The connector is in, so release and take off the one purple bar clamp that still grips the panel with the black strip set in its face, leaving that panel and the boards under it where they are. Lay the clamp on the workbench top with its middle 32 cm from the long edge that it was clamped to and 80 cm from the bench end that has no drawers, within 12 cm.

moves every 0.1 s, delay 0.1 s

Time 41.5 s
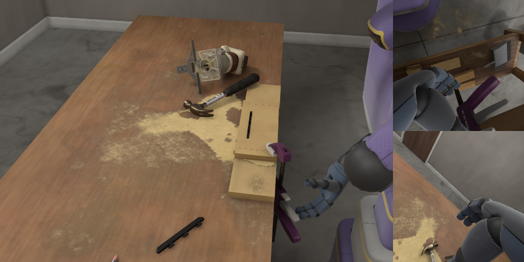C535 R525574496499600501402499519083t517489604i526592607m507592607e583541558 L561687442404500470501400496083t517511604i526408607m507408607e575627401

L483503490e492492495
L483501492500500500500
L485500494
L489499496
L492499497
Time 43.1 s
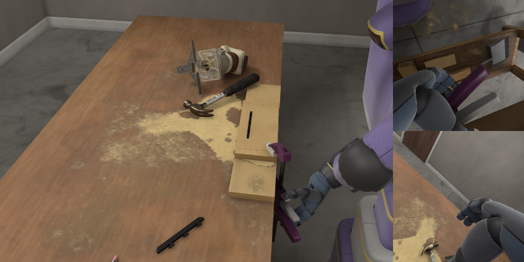C535 R525574496499600501402499519083t517489604i526592607m507592607e583541558 L549689437404500470501400496069t517502605i526417606m507417606e571623397

Lt501471500i500520499m500510500
Li500521498m500510500
Li500521498m500510500
Lt499478498
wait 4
L500497501
hold
hold
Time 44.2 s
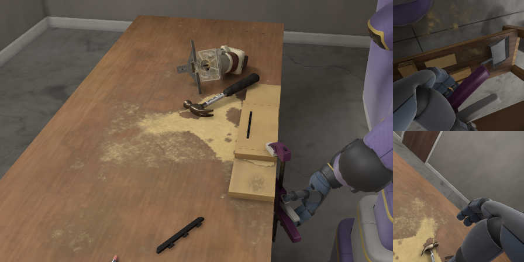C535 R525574496499600501402499519083t517489604i526592607m507592607e583541558 L550689436405500470501400496060t518495607i526419607m507419607e571623397

hold
L501502501500500500500
L501508501502500501500
L501513499503500501500
L502515498503500501500
L504510497502500500500
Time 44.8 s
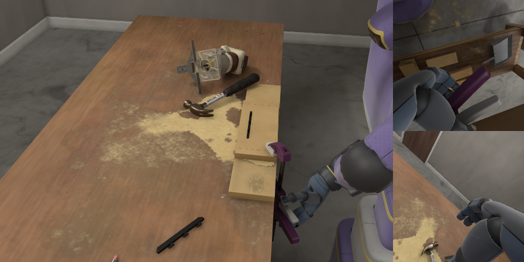C535 R525574496499600501402499519083t517489604i526592607m507592607e583541558 L549691437405499470503400493060t517497606i526421607m507421607e572624397

L506503497502500500500t502474498i500516498
L511495496
L517491496
L523491495
L526493495t507477499i500518498m500509500
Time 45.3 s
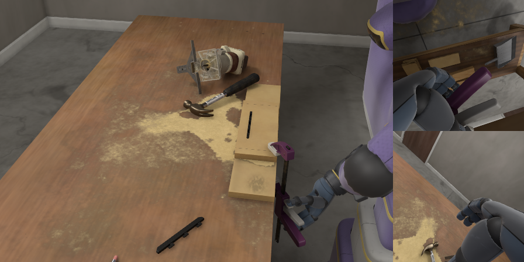C535 R525574496499600501402499519083t517489604i526592607m507592607e583541558 L553692435405500470503401489059t513496606i526421607m507421607e574625396

L524496495
L519497497
L511497498
L505498500
Lt507477499
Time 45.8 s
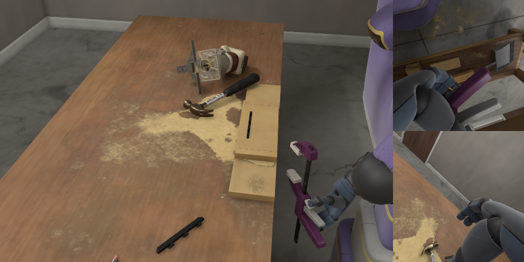C535 R525574496499600501402499519083t517489604i526592607m507592607e583541558 L564691433404500471503401490059t514496606i526421607m507421607e577628394

hold
L501497499
L503491496502498497500
L505484493505497494500e492489487
L507475490508494491500
